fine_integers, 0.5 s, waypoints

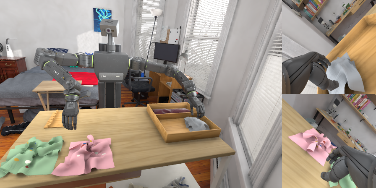R 629 -207 72, 7 0 -100, 100 0 7, 32, tips 13 17 105, 18 62 105, 3 62 105, -11 62 103, -23 64 92. L 613 494 74, 21 11 -97, -98 -3 -21, 47, tips 13 -9 105, 18 -69 105, 3 -69 105, -11 -68 103, -23 -71 92. Base. Camera 1273 -71 499, -89 26 -37, 25 96 8
62851,-20682,7213,21845,21917,735,3246,1274,1682,10456,1791,6197,10544,323,6180,10521,-1066,6179,10260,-2344,6350,9173,61342,49414,7420,-21051,20205,-1094,4665,1271,-949,10486,1786,-6859,10534,298,-6887,10546,-1081,-6838,10254,-2292,-7078,9155,0,0,0

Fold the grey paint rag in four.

62856,-20695,7204,21853,21926,750,3255,1282,1743,10453,1789,6207,10543,319,6206,10525,-1064,6186,10257,-2340,6369,9172,64330,48805,11350,-23214,20168,-75,4644,1275,-953,10490,1789,-6842,10533,331,-6951,10488,-1146,-6902,10209,-2264,-7097,9134,-9,-4,1
